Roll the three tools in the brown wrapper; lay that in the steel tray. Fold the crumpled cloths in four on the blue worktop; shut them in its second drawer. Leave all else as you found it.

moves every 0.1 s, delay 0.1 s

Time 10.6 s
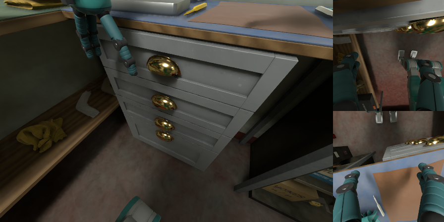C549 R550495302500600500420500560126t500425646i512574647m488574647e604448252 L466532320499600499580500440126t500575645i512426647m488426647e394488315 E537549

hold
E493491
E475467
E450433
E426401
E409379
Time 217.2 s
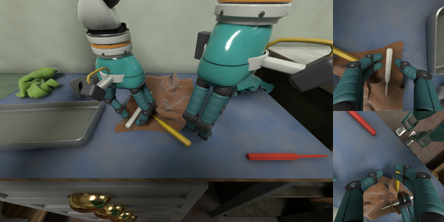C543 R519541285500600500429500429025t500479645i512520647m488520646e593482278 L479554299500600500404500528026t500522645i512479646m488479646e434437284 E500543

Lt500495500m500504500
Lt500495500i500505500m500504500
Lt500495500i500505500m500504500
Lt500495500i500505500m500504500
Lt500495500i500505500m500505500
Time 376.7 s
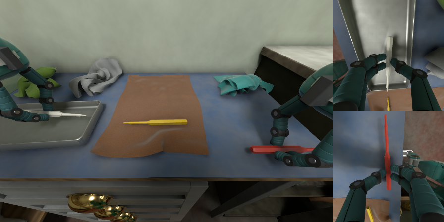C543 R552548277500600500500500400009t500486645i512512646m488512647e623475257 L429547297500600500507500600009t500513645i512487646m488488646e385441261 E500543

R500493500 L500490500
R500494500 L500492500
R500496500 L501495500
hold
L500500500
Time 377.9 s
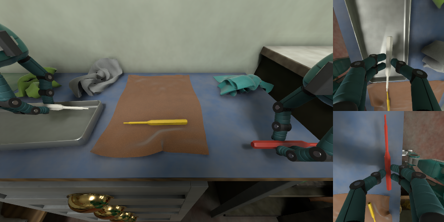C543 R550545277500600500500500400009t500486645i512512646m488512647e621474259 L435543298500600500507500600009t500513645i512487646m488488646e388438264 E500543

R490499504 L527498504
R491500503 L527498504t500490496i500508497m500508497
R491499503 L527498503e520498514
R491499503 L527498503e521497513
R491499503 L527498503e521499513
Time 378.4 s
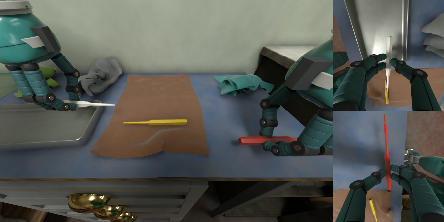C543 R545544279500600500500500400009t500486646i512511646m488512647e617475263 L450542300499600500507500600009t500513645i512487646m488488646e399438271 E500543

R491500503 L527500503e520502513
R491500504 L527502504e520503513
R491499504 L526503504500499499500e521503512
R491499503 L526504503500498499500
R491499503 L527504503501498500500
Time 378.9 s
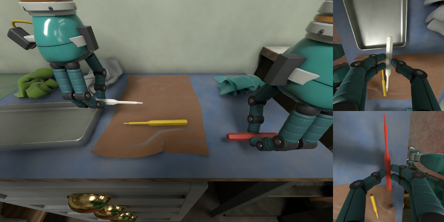C543 R540544281500600500500500400009t500486646i512511646m488512647e613477267 L464543301500600500506500600009t500513645i512487646m488488646e410440278 E500543

R491499504 L526505503500498500500
R491499503 L526505503500498500500
R491499503 L526505504
R490499503 L526505504500498500500
R491499503 L525505503500498499500e523505507
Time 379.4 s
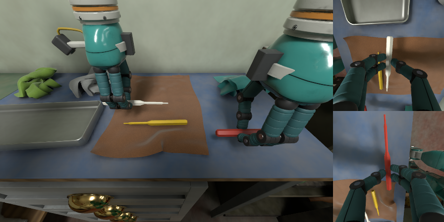C543 R536544283500600500500500400009t500486646i512511646m488512647e609477270 L477545303500600500503500600009t500513645i512487646m488488646e420443283 E500543

R493499503 L520504502
R495500502 L514503502500499500500
L507502501500499500500
hold
hold
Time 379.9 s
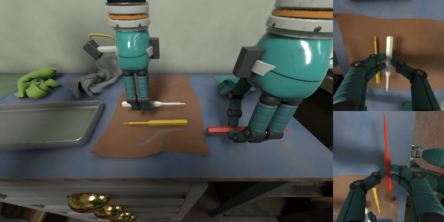C543 R533543284500600500500500400009t500486646i512511646m488512647e606478272 L486547304500600500500500600009t500513645i512487646m488488646e428445285 E500543

hold
L500501500
L500503500
L500506500
L500508500
L500508501
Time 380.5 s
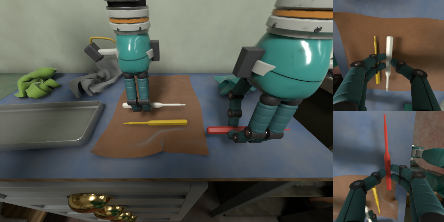C543 R533543284500600500500500400009t500486646i512511646m488512647e606478272 L486548304500600500500500600009t500513645i512487646m488488646e428446285 E500543

L500508501
L501509500
L501509500
L500506500
L500504501
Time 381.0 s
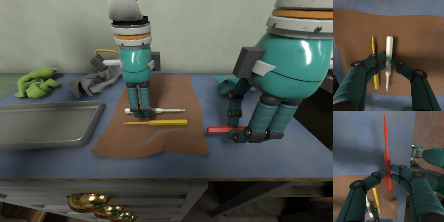C543 R533543284500600500500500400009t500486646i512511646m488512647e606478272 L487553304500600500500500600009t500513645i512487646m488488646e429450286 E500543

hold
hold
hold
hold
Lt500493498i500507498m500506498
Lt500498499i500502499m500502499
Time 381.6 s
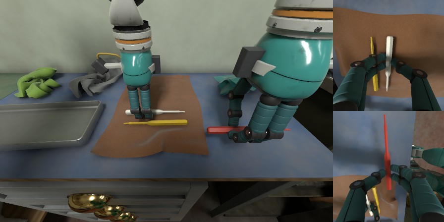C543 R533543284500600500500500400009t500486646i512511646m488512647e606478272 L487554305500600500500500600009t500513645i512488646m488488646e429450286 E500543

Rt500510497i500491496m500491497 Lt500501500i500499500m500499500
Lt500502500i500498500m500498500
Lt500503500i500496500m500497500
Lm500497500
Lt500502500
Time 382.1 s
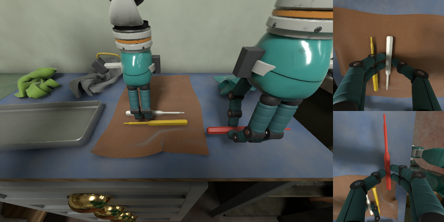C543 R533543284500600500500500400009t500485646i512511646m488511647e606478272 L487554305500600500500500600016t500517646i512484646m488485646e429450286 E500543

Lt500502500m500498500
Li500499500
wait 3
R496499501 L500495499m500499500
R491499501 L500490499
R485500502 L499484500
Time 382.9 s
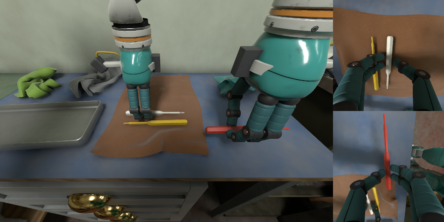C543 R532543284500600500500500400009t500485646i512511646m488511647e606478272 L487552304500600500500500600020t500519646i512482646m488482646e429450286 E500543

R482501503e483500511 L497481499e496485496
R479501503 L494481496
R479501503 L490485493
R479502503 L485490491
R479501503t500511495m500493497 L481493490
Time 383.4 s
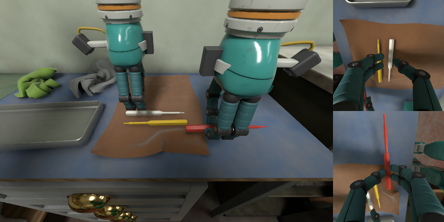C543 R521544286500600500500500400009t500485646i512511646m488511647e596479278 L483544302500600500500500600020t500519646i512482646m488482646e425443284 E500543

R479501503 L480496488
R479501503 L479497487
R479502503 L479496487
R479502503 L479496488e483491491
R479502503 L479497488e484491490
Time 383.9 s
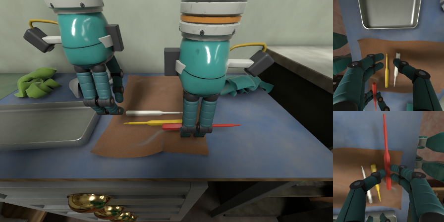C543 R509545287500600500500500400009t500486646i512511646m488511647e583482283 L471541295500600500500500600020t500519646i512482646m488482646e413437279 E500543

R479501503 L479498487
R479501503 L479498487
R479502502 L479499487
R479502503 L479499486
R479501503 L479500486
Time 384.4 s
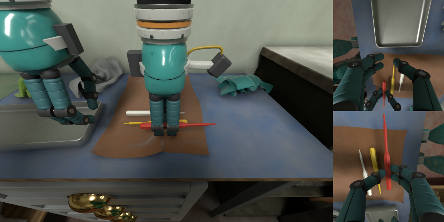C543 R498546289500600500500500400009t500486646i512511646m488511647e574483285 L461540289500600500500500600020t500519646i512482646m488482646e404436274 E500543

R479502503 L479501486
R480502503 L480500487
R484501502 L484500490
R489500501 L489500493e493496493
Le498497497
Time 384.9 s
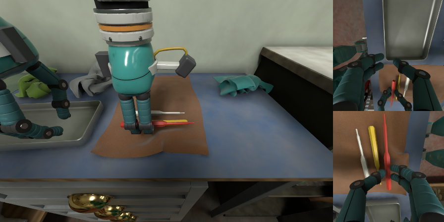C543 R488546290500600500500500400009t500486646i512511646m488511647e562484286 L450540282500600500500500600020t500519646i512482646m488482646e394434266 E500543

R499500500
L500500500
R500501500
hold
hold
L500499501
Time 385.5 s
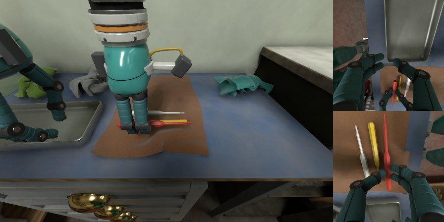C543 R488546290500600500500500400009t500486646i512511646m488511647e562484286 L450540282500600500500500600020t500519646i512482646m488482646e394434266 E500543

hold
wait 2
R500501500
R500503500
R499506500
R499507500
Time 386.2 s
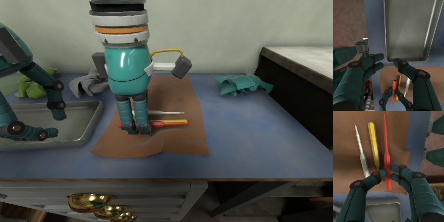C543 R488547290500600500500500400009t500486646i512511646m488511647e562484286 L450540282500600500500500600020t500519646i512482646m488482646e394434266 E500543

R500507499
R500508499
R499508499
R499507500
R500505500
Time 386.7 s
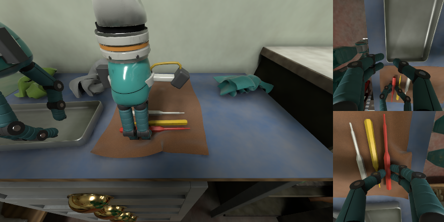C543 R487551290500600500500500400009t500486646i512511646m488511647e561487285 L450540282500600500500500600020t500519646i512482646m488482646e394434266 E500543

R500504500
hold
Rt500512495i500493498m500492497
hold
hold
